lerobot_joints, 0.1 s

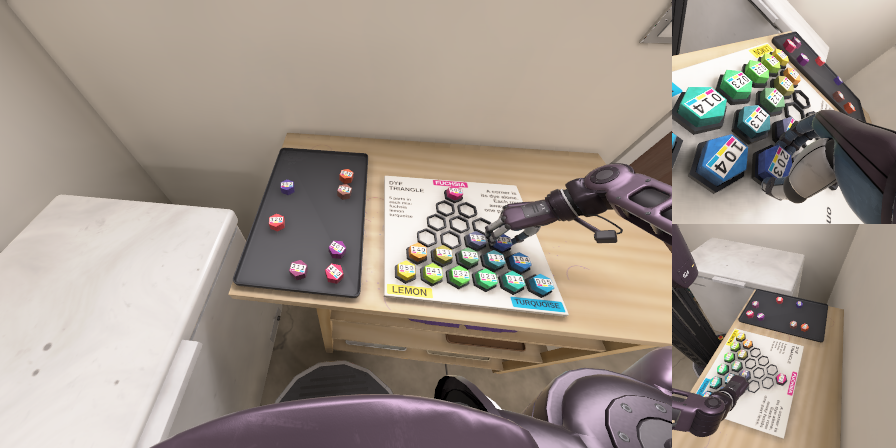R joints 70 79 -91 73 132 -70 -99, 397 -418 884, 0 1 -100, 19 98 1, 31, tips 13 17 105, 20 61 105, 6 61 105, -9 36 47, -18 35 43. Torso joints 676. Base. Camera 122 -9 1386, 57 -4 -82, -8 -100 0
{"j1.pos": 69.7, "j2.pos": 78.9, "j3.pos": -91.1, "j4.pos": 73.2, "j5.pos": 132.2, "j6.pos": -70.3, "j7.pos": -99.3, "grip.pos": 38, "thumb_x.pos": 13.5, "thumb_y.pos": 17.2, "thumb_z.pos": 104.7, "index_x.pos": 20.3, "index_y.pos": 60.9, "index_z.pos": 105.5, "middle_x.pos": 5.7, "middle_y.pos": 60.7, "middle_z.pos": 105.2, "ring_x.pos": -8.8, "ring_y.pos": 35.8, "ring_z.pos": 46.8, "little_x.pos": -18.3, "little_y.pos": 34.8, "little_z.pos": 43.1, "t1.pos": 675.9, "forward.pos": 0.0, "left.pos": 0.0, "turn_left.pos": 0.0}

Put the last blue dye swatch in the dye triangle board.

{"j1.pos": 69.7, "j2.pos": 78.8, "j3.pos": -91.2, "j4.pos": 73.2, "j5.pos": 131.9, "j6.pos": -70.1, "j7.pos": -99.2, "grip.pos": 41, "thumb_x.pos": 13.5, "thumb_y.pos": 15.2, "thumb_z.pos": 104.7, "index_x.pos": 20.3, "index_y.pos": 62.9, "index_z.pos": 105.5, "middle_x.pos": 5.7, "middle_y.pos": 62.7, "middle_z.pos": 105.2, "ring_x.pos": -9.0, "ring_y.pos": 36.0, "ring_z.pos": 46.4, "little_x.pos": -18.0, "little_y.pos": 34.9, "little_z.pos": 43.2, "t1.pos": 675.7, "forward.pos": 0.0, "left.pos": 0.0, "turn_left.pos": 0.0}
